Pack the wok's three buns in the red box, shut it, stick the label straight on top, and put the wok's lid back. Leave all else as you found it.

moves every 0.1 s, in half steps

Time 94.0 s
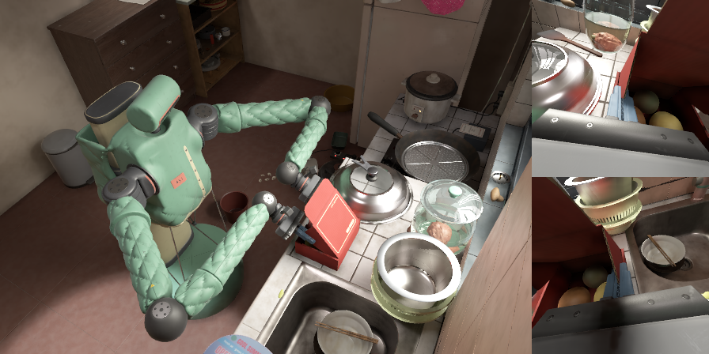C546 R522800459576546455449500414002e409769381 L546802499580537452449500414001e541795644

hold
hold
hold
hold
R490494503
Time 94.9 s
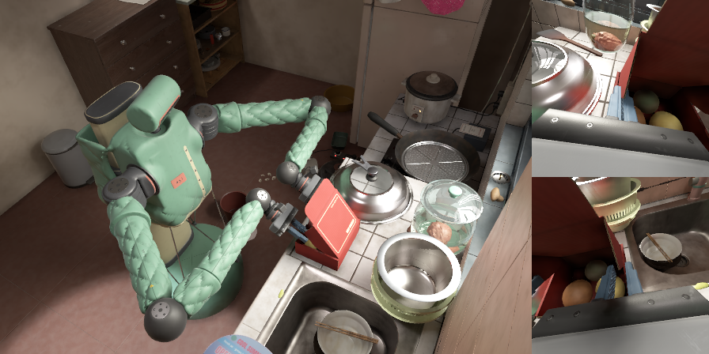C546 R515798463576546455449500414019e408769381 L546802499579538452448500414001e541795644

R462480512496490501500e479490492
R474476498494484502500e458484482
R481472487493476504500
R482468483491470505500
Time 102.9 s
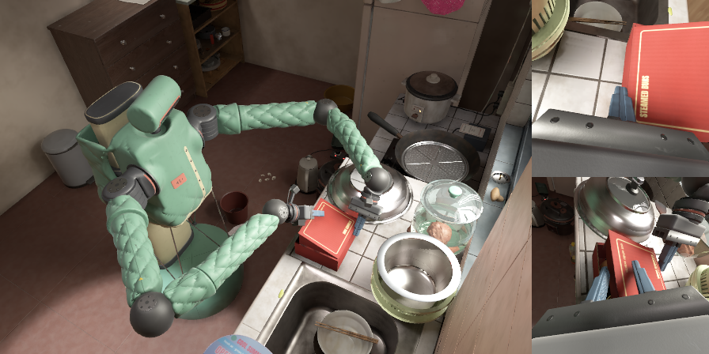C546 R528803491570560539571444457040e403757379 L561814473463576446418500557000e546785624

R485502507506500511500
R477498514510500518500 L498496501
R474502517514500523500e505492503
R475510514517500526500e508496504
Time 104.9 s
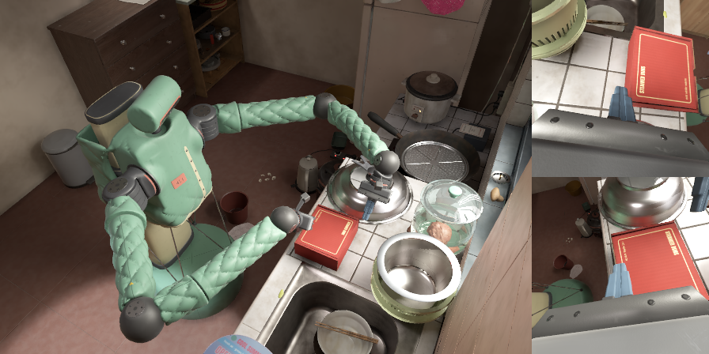C546 R517797483539571558585495448000e396758376 L570800484464577447418500557000e546780629

R441450428e427510475 L537424568502498493500
R433460429503498501500e419510476 L539436576503496491500
R429464430 L543452587506494486500
R428468433 L543466595508492479500e485472557
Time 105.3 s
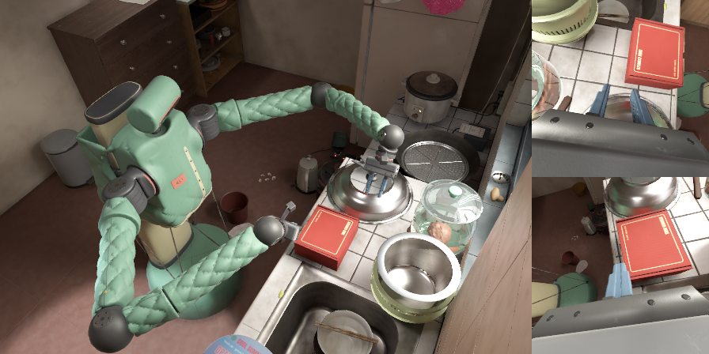C546 R503788467538571560586497449000e377759371 L580788501473581448416506554036e543773640

R427468429 L546476603510488474500e480474567
R428466433 L543482602510488474500e478482564
R430470432 L546486603510488474500e477486560
R438472438 L545488601510488474500
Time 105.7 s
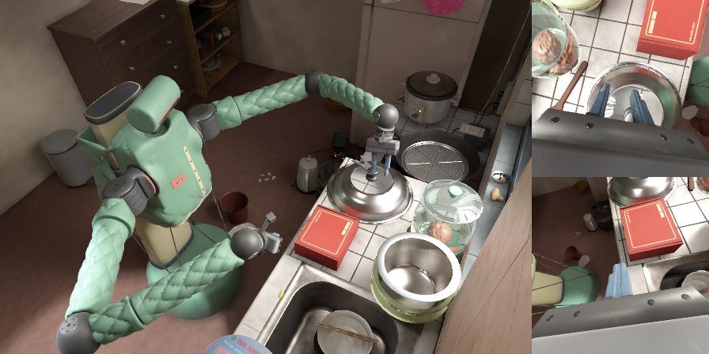C546 R490783454538571560586497449000e355761368 L588785521492587452414518548036e538768657

R453476452 L546490603511488475500
R469484470 L544492604511490475500
R485492486 L544500606509490476500
R495496497 L542502606509490476500e468500558
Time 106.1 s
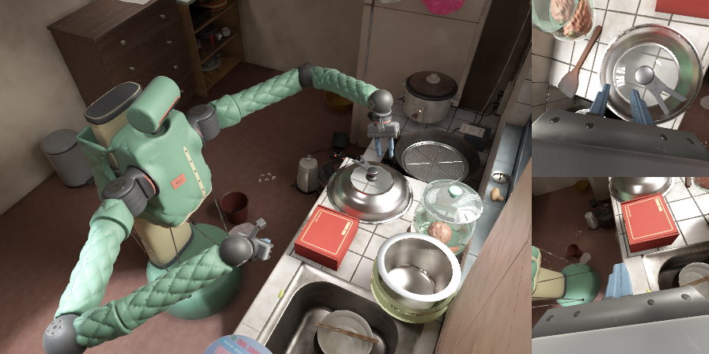C546 R482779446538571560586498449000e346762368 L600784546515590460415532542036e530768672

R498498501 L543504608510490478500e464500560
L539506603508492479500
L539510603508492479500
L539512603508490480500
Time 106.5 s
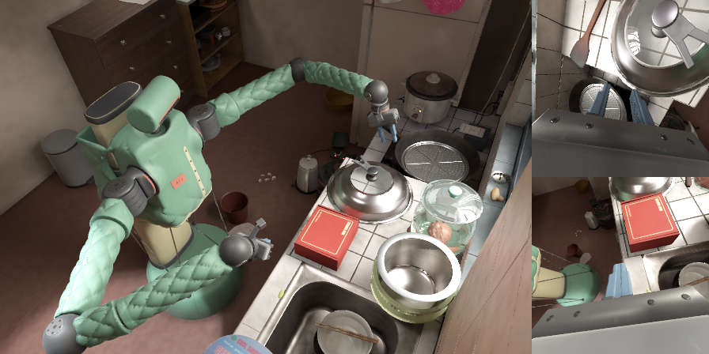C546 R482779446538571560586498449000e346762368 L609787569531589467418543539036e521769686

L539516601508490480500
L539518603508492480500
L538518605508492480500e463508543
L537514602507492481500e463504541
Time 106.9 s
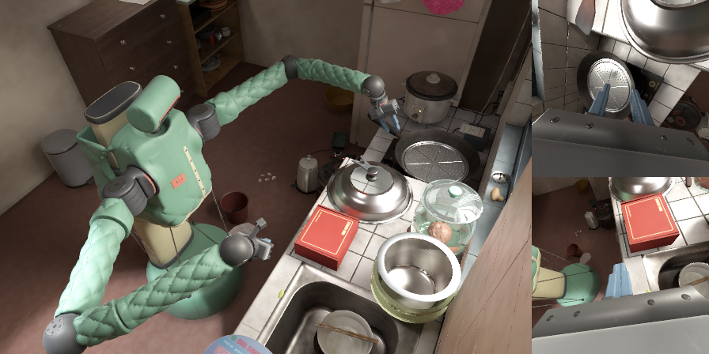C546 R482779447538571560586498449000e346762368 L618791592546585474423552536036e512771697

L537514604506490479500
L537516604508490480500
L540516605508492480500
L539516603508492480500
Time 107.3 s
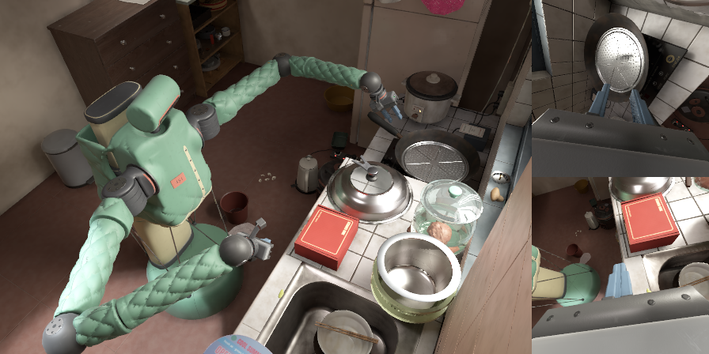C546 R482779447538571560586498449000e346762368 L627795615559579482429561535036e503773707

L537516604506492479500
L535514602507490481500
L537514604508490480500
L537516604508492480500
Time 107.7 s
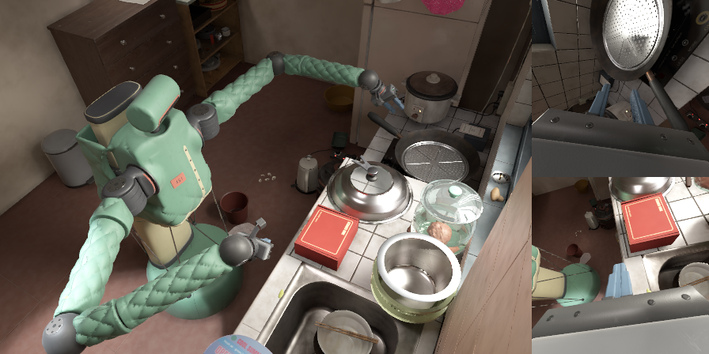C546 R482779447538571560586498449000e346762368 L635800637570570490436569534036e494775714

L537516602507492481500
L539516601505492484500
L540518599506494486500
L542522598505496488500
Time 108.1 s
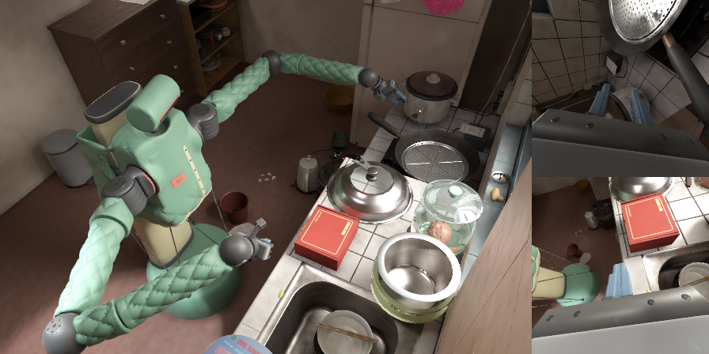C546 R482779447538571560586498449000e346762368 L645805659578562496442574534036e489775718

L543526593503496491500
L545528595504496492500
L545528587503498495500
L542528579
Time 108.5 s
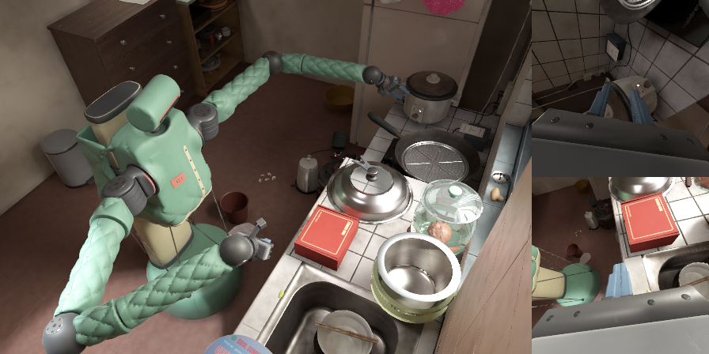C546 R482779447538571560586498449000e346762368 L655812679581559499445576534036e489776718

L532522559
L521514539
L508502518
hold
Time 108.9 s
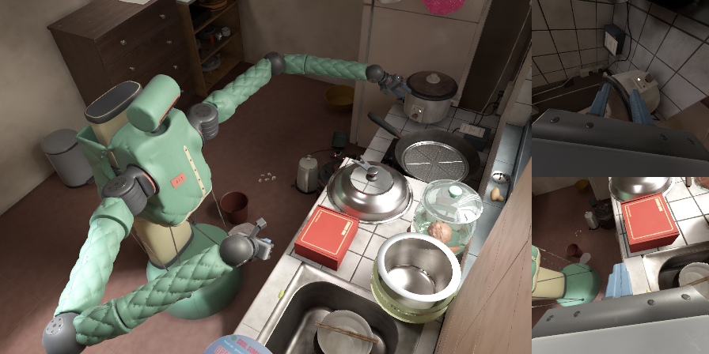C546 R482779447538571560586498449000e346762368 L659815686581559499445576534036e491776716

hold
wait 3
R497498499
L499494496
hold
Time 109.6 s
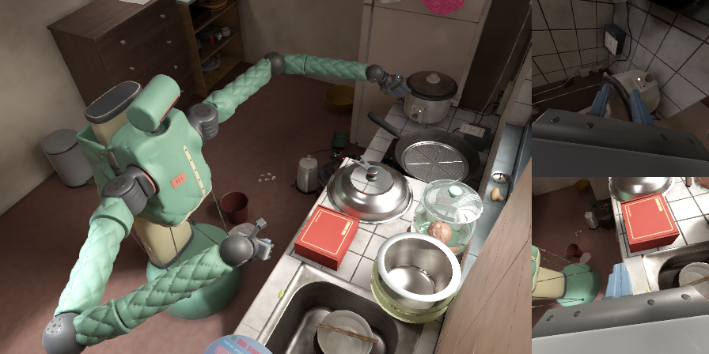C546 R482779446538571560586498449000e346762368 L659815686581559499445576534036e491776716

hold
hold
B501500499
B505501500
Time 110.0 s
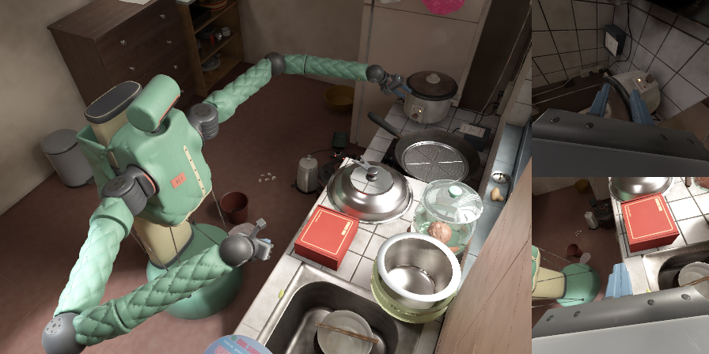C546 R482779446538571560586498449000e346762368 L660815686581559499445576534036e492776716

B511502500
B518503500
B523504500
B528505501
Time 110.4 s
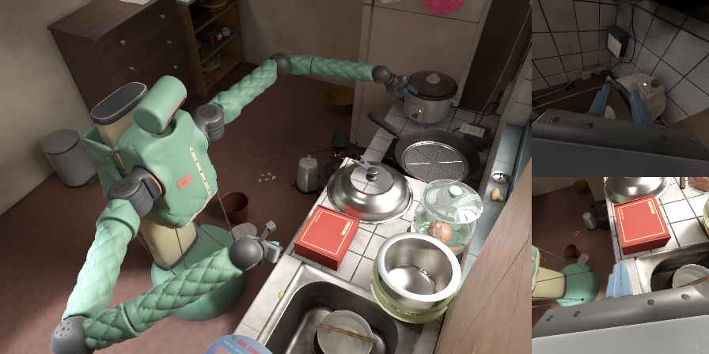C546 R491780443537571560586498449000e353762365 L668815683581559499445576534036e499777713

B532505501
B537506500
B540507500
B542507501
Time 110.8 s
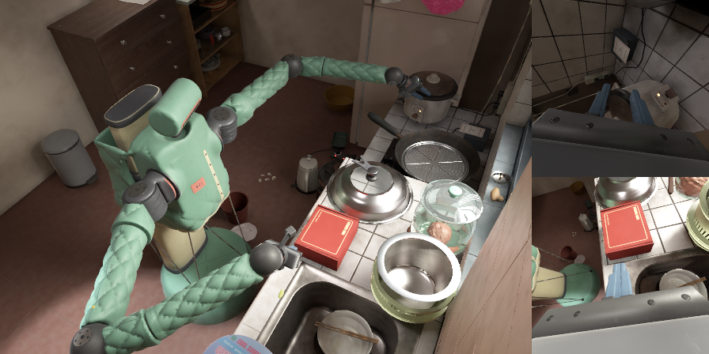C546 R506779437538571560586498449000e367762359 L682815677581559499445576534036e513776708

B543507501
B543508500
B543508500
L496494501 B542507501
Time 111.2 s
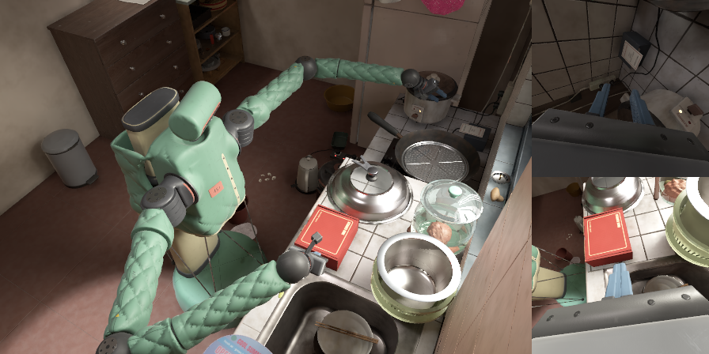C546 R524779431537571560586498449000e385762352 L700815671581559499445576534036e530776701

B540507501
B537506500
B534506500
B529505500
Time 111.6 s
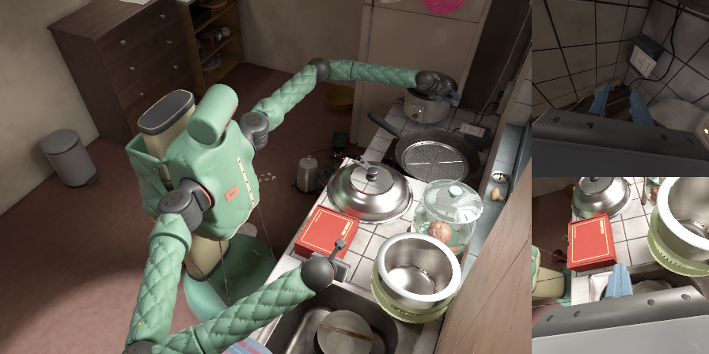C546 R539779425537571560586498449000e401762346 L715815666581559500445576534036e545776696

B524504500
B519503501
B513502501
B507501500
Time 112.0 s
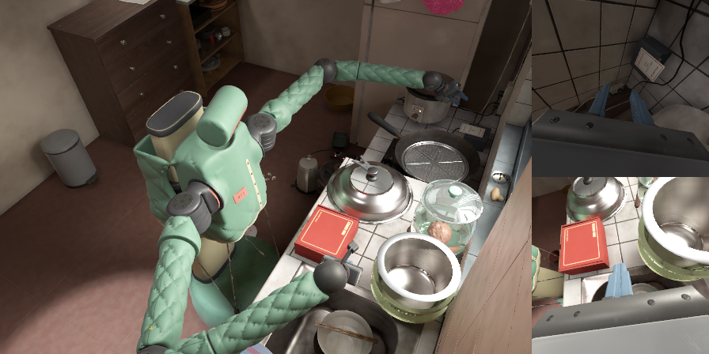C546 R546779423537571560586498449000e409762343 L721815663581559500445576534036e552776693

hold
hold
hold
hold
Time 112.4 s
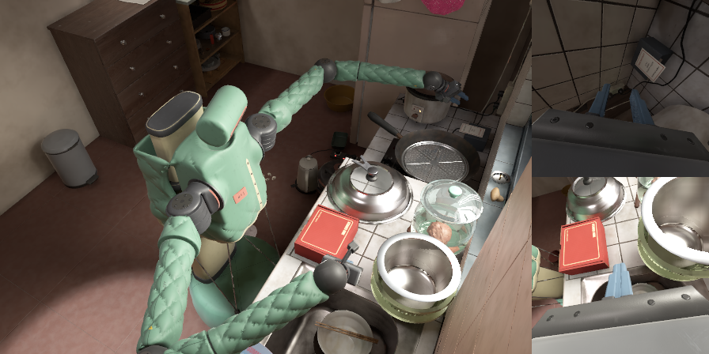C546 R545779423537571560586497449000e409762343 L721815663581559499445576534036e553776692

hold
hold
hold
hold
L499508503500500500496
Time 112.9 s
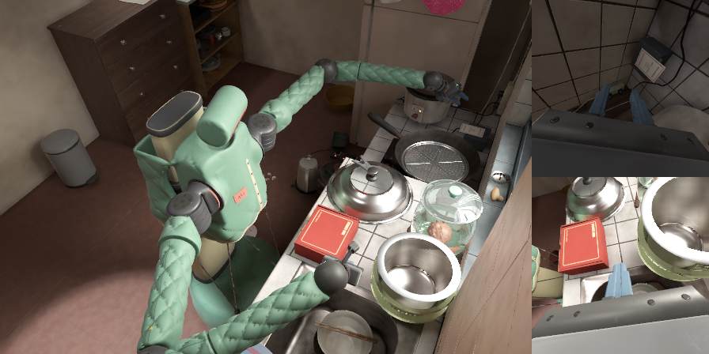C546 R546779423537571560586498449000e409762343 L721815663581559500445576534036e553776692

L504526507
L508548512500500500495
L510568518
L513580521
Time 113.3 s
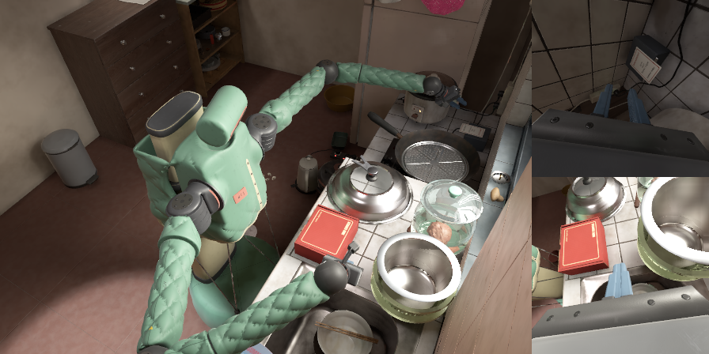C546 R546779423537571560586498449000e410762343 L723826666581559499445576534028e555778691

L515584522
L514586523
L512588524
L514590523501500497500
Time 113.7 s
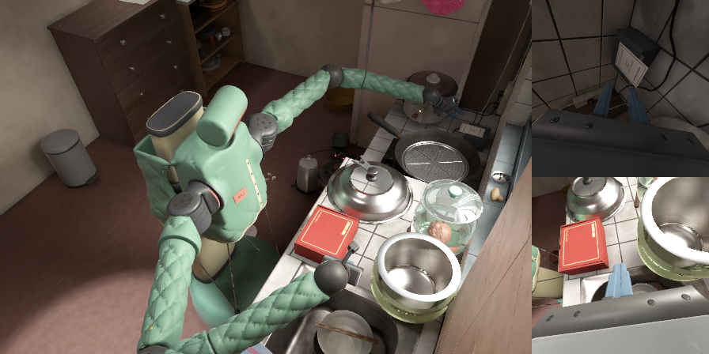C546 R546779423537571560586498449000e409762343 L727845671581559499445576534028e560782687

L515584522
L517570515
L519556509500500500500
L523534495e541522456
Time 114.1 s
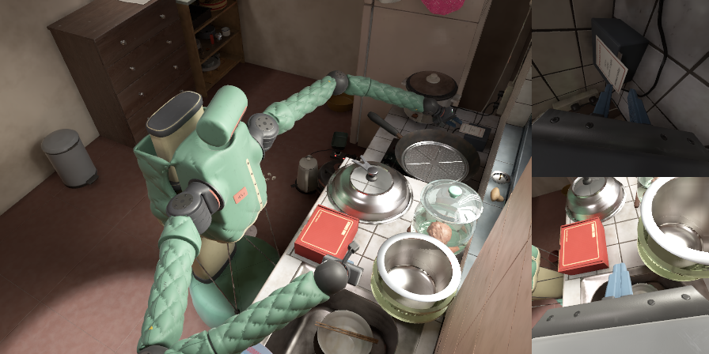C546 R546779423537571560586498449000e409762343 L731862675581558499446577534028e567788681

L529514485
L528500483
L520498485500500500496
L512492490
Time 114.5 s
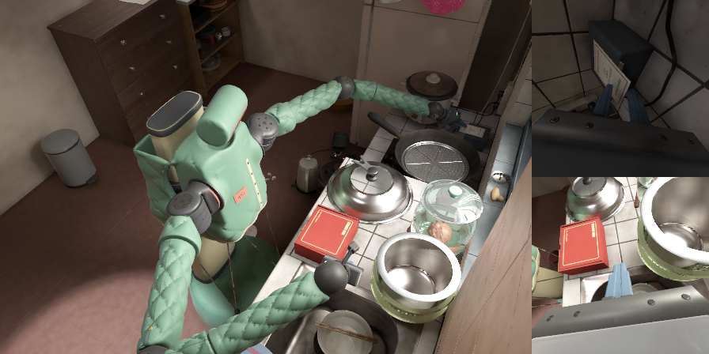C546 R546779422537571560586498449000e409762343 L737865672581558499446577534028e573791674

L501490496
L496486499
L496484499500500500496
L497480499
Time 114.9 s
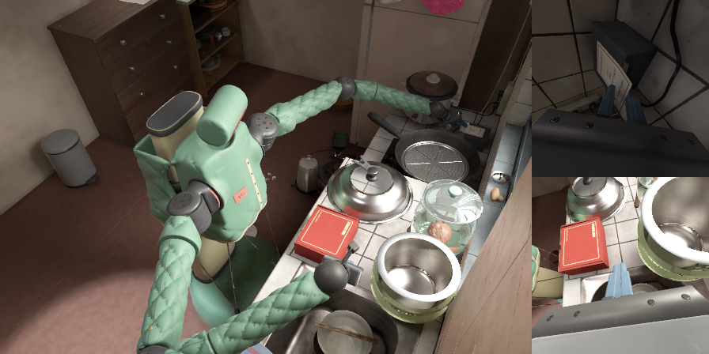C546 R546779423537571560586498449000e409762343 L738864671581558499445577534020e573790674

L497478497500500500496
hold
L496492499500500500496
hold
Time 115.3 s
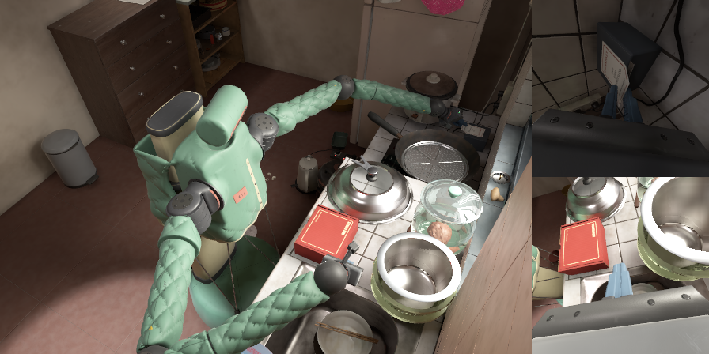C546 R546779422537571560586498449000e409762343 L738861671581558499445577534012e573789674

L497492499500500500497
L497480499
L497464499502500499497
L496448499
